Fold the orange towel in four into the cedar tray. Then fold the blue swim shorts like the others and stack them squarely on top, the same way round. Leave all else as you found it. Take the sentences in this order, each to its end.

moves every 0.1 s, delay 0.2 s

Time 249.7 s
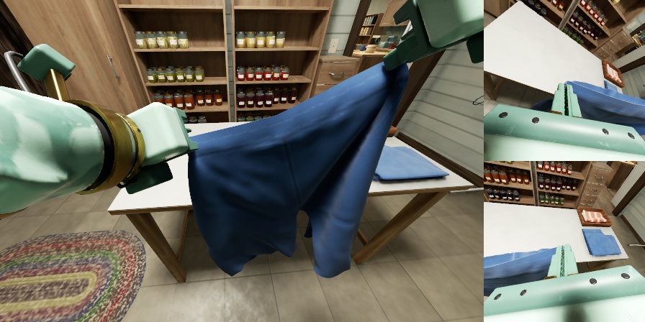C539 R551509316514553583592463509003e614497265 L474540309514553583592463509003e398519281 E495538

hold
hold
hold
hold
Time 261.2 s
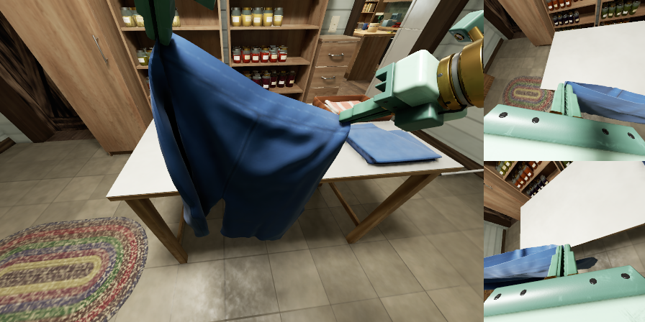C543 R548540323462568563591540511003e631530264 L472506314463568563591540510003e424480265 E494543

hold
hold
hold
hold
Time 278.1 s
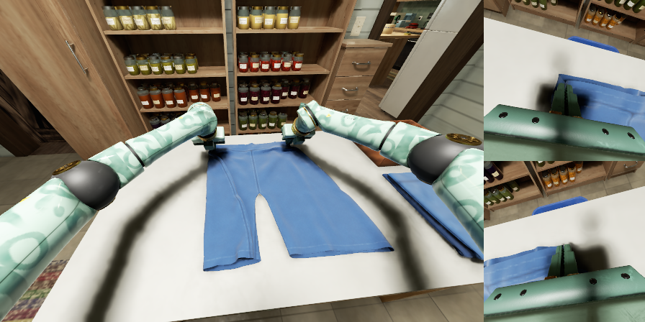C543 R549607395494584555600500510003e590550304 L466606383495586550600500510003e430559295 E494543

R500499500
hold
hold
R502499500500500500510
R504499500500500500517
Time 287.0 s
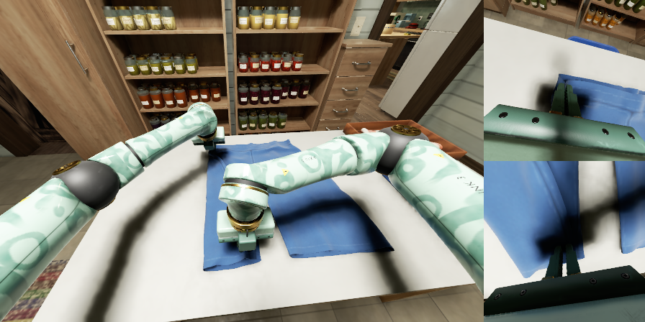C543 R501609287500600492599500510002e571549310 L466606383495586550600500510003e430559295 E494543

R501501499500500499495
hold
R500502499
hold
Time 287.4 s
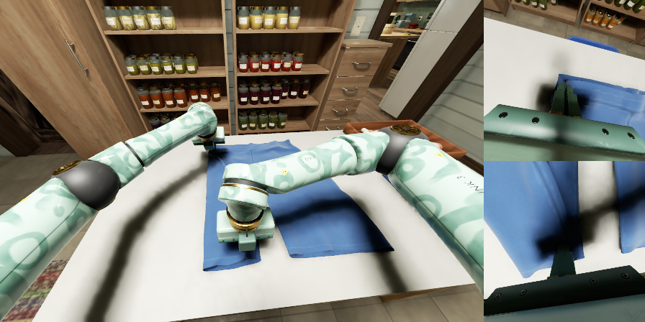C543 R501609287501600492599500510000e571549310 L466606383495586550600500510003e430559295 E494543

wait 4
R500494500
R500489500499501500500
R500486499
R500485499
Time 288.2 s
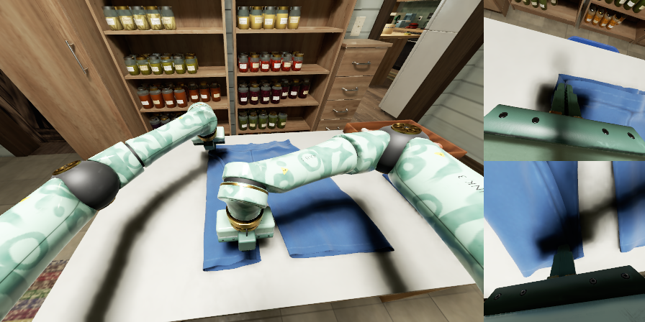C543 R501608287501600492599500510000e570549310 L466606383495586550600500510003e430559295 E494543

R500484499
R499485500
R500491499499500500500
R500496500
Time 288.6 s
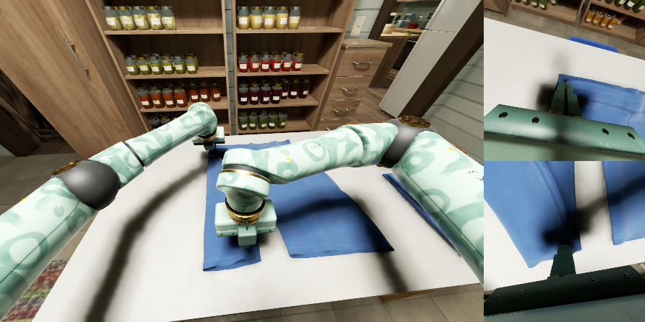C543 R501602287501600491600500509000e571545310 L466606383495586550600500510003e430559295 E494543

R500499500
hold
hold
hold
R500500499
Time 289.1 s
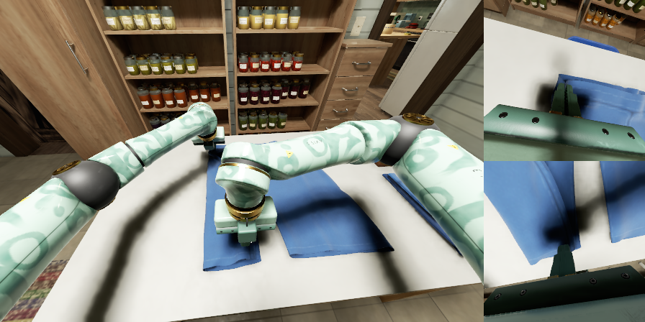C543 R501600287501600490600500509000e571544310 L466606383495586550600500510003e430559295 E494543

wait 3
R500502499501500500511
R499505499501500500532
R498508500
R498509500
R499510499
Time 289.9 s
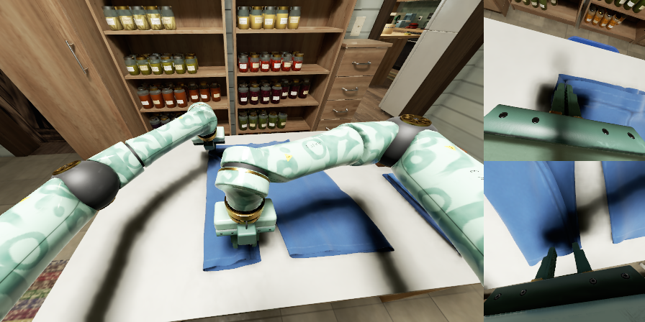C543 R501601287501600491600500510031e570544310 L466606383495586550600500510003e430559295 E494543

R500511499
R500510500
R500508500501500501503
R500506499
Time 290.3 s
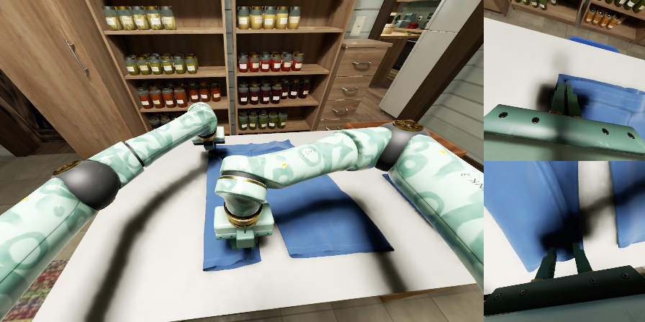C543 R500606287501600491600500509032e570547310 L466606383495586550600500510003e430559295 E494543

R501504499
R500502499500500500497
hold
hold
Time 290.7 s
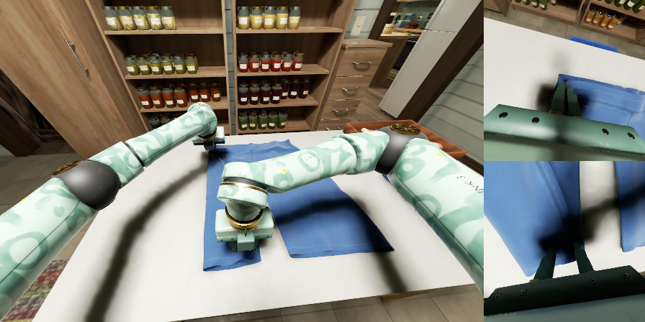C543 R500609287500600492600501509035e570549310 L466606383495586550600500510003e430559295 E494543

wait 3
R500500500
R500501500500500500503
R501502500
R501502499
R500502499500500500497
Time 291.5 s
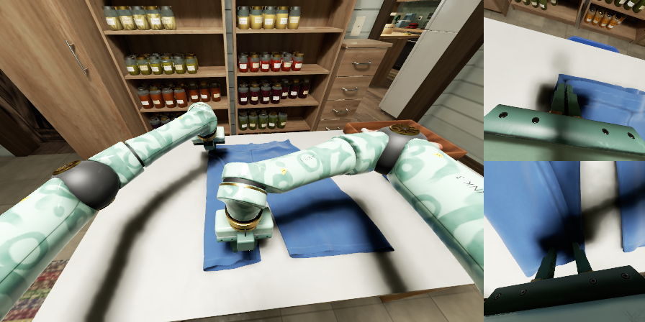C543 R500609287500600492600501509032e570549310 L466606383495586550600500510003e430559295 E494543

hold
hold
hold
hold
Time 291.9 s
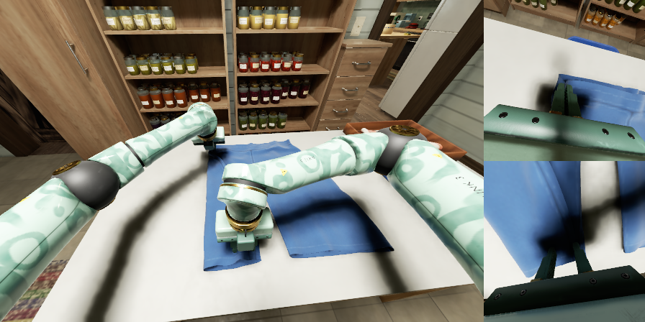C543 R500609287500600492600501509032e570549310 L466606383495586550600500510003e430559295 E494543

R501502499
hold
hold
R500502500500500499495
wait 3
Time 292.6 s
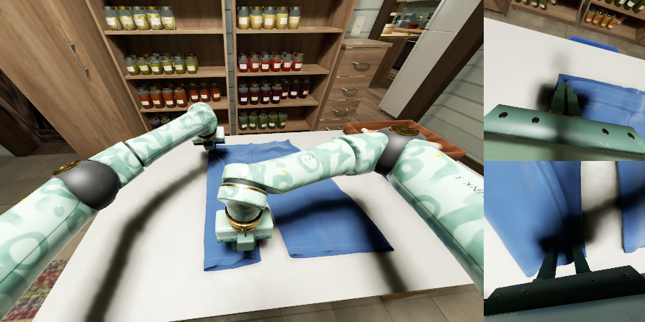C543 R500609287500600492600501510028e570549310 L466606383495586550600500510003e430559295 E494543

R501502499500500500493
hold
hold
hold
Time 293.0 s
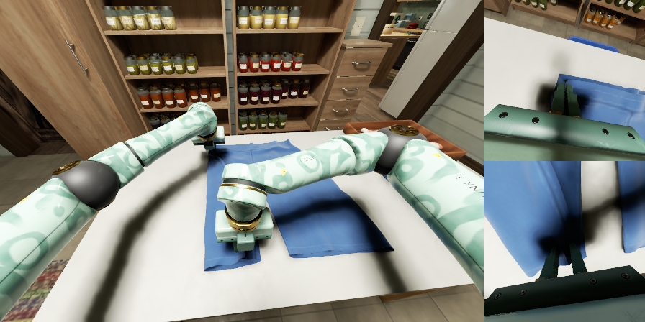C543 R500609287500600492600501510022e570549310 L466606383495586550600500510003e430559295 E494543

R501502499500500499494
hold
hold
hold
R500502499499500500493
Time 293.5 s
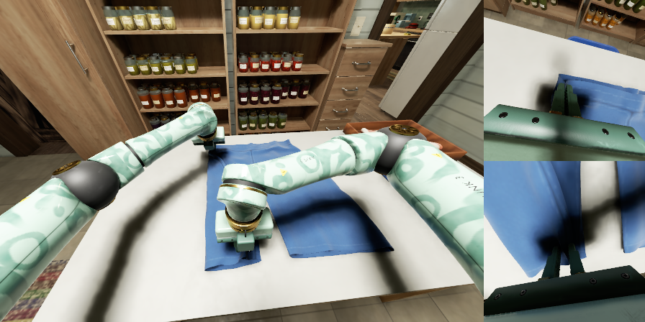C543 R500609287500600492600500510017e570549310 L466606383495586550600500510003e430559295 E494543

hold
hold
hold
R500503500500500500497
R500502500
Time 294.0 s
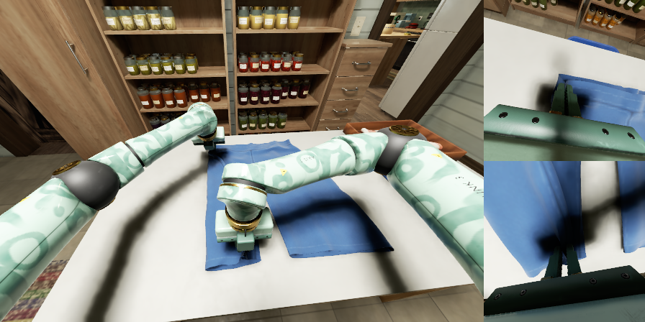C543 R500609287500600492600501510010e570549310 L466606383495586550600500510003e430559295 E494543

hold
hold
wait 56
R500494500
R500488499500500499500
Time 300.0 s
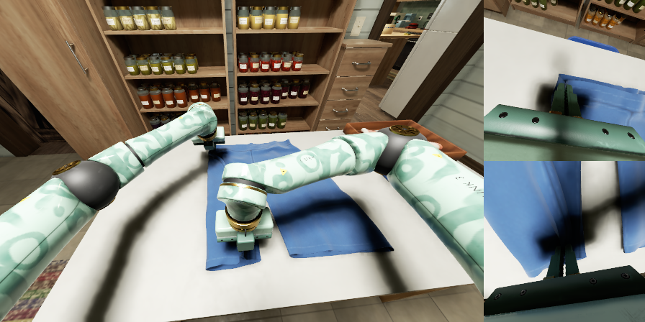C543 R500609287500600492600501510006e570549310 L466606383495586550600500510003e430559295 E494543

R500485499500500499495
R500484499
R501483499
R501484499
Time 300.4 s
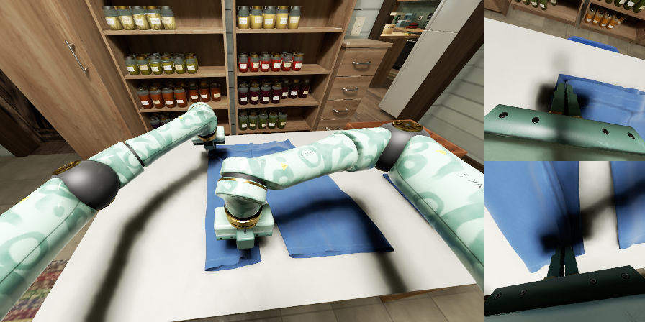C543 R500605287501600492600500510002e570547310 L466606383495586550600500510003e430559295 E494543

R500490499
hold
hold
hold
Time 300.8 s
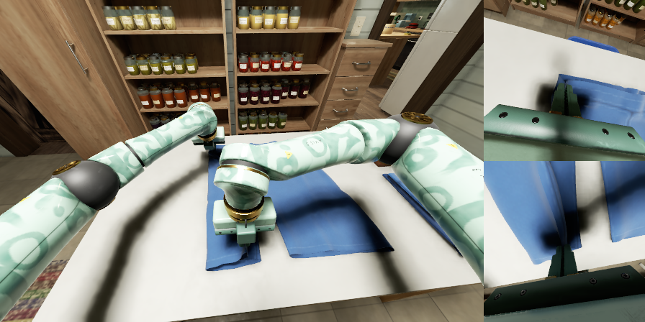C543 R500599287501600492600500510002e570543310 L466606383495586550600500510003e430559295 E494543

R499494499 L500496499500501499500
R497487499499499500500 L500491499501501498500
R496480499498499499500 L501486500501502497500
R495476499498500499500 L503483500502503496500
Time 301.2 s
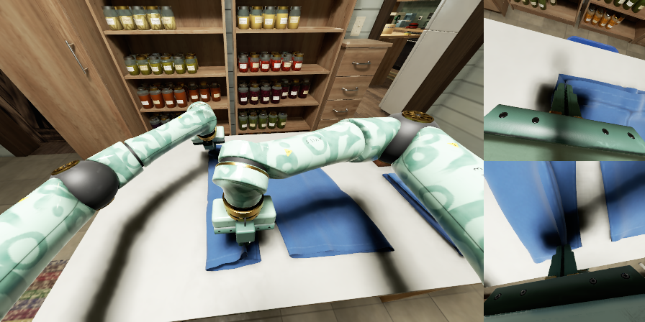C543 R500598287501600491600500510002e570543310 L466605383496586550600499509003e430559295 E494543

R496473499498500500500 L504482500502503495500
R497473498498500500500 L505482500502503495500
R498473499497500500500 L507481500502503495500
R499473500 L507481500503503496500
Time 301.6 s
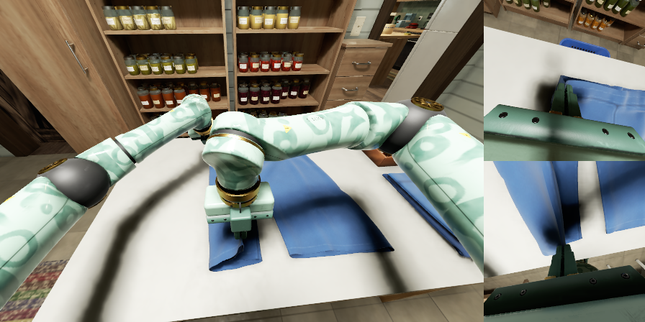C543 R498588286501599489599500510002e568537310 L467598383503585553600493505003e426557295 E494543

R501473499497500501500 L508481500503502497500
R503472499497500502500 L510481500502501498500
R505472500497500502500 L514480500502501499500
R507472500497501502500 L516480500502501499500
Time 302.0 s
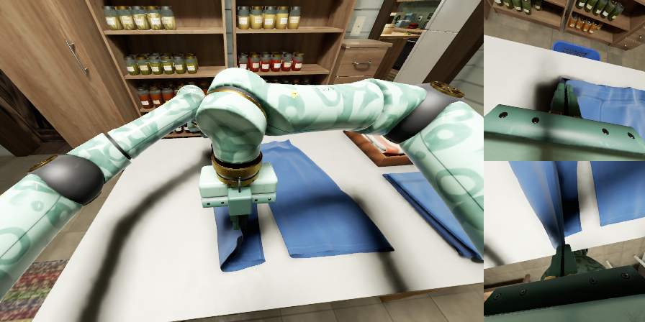C543 R498577286501599485599501510002e568531310 L471590384509583556599488501003e425555295 E494543

R507473499497501502500 L518480501502500499500
R508474500497500502500 L520481501502500499500
R509477500497500502500 L520484501
R510479500497501502500 L520486501502501500500
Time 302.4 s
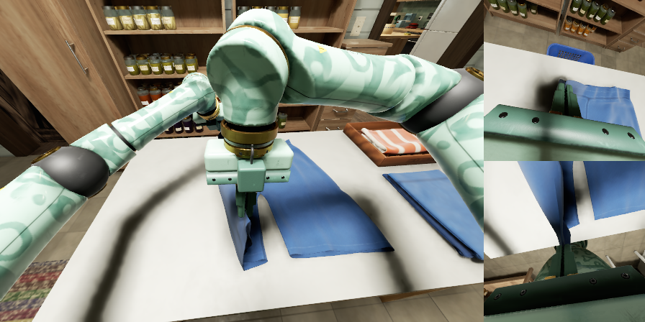C543 R501565287497598481599505509002e572526308 L477582384511581558599486501003e428551296 E494543

R511481500498501503500 L522487501502500500500
R513482500498500503500 L523488501502499501500
R515484500497500502500 L524488501502499501500
R515486500497501502500 L525490500502499501500
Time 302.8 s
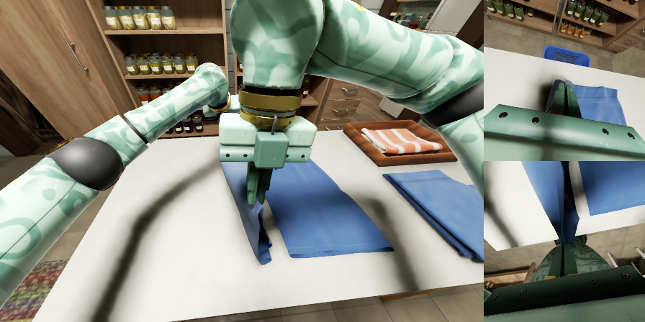C543 R505557287493597477599509508002e578523307 L486577385511580559599487500003e436548297 E494543

R515488500498501502500 L524492501
R514490500499500502500 L521494501501500501500
R511493500499500501500 L517495500501500501500
R507496500 L512496500
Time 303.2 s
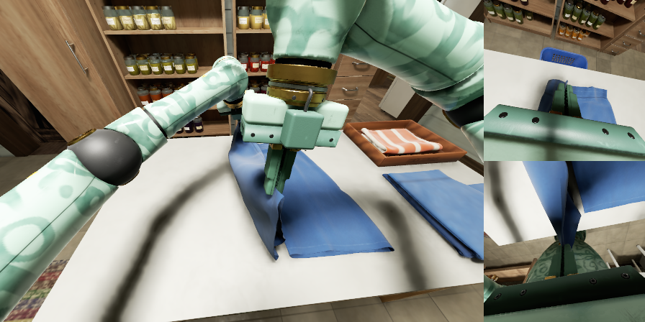C543 R511551288490596474599512507002e585522304 L496573386509579561599488501003e446544297 E494543

R503498500499500500500 L506498500
hold
R500499499
hold
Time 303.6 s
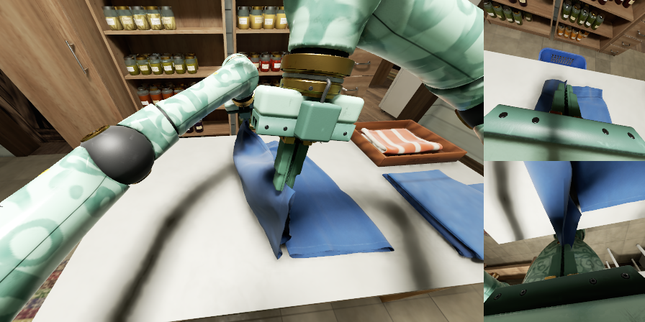C543 R514550288489596473599513507002e588522303 L500572386508578561599489501003e453542297 E494543

hold
hold
hold
hold
hold
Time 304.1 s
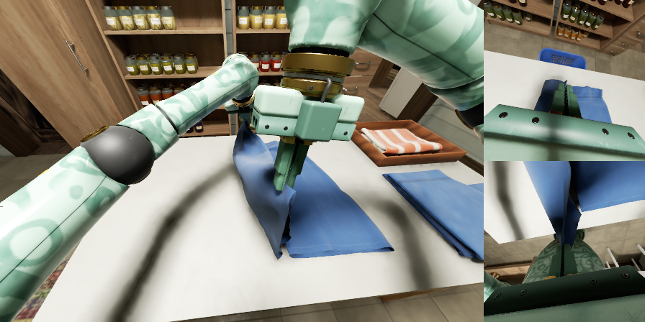C543 R514550288489596473599513507002e588522303 L500572386508578561599489501003e453542297 E494543

hold
hold
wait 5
R499499499 L499499499 B500499500
R498499499 L498499499 B500498500
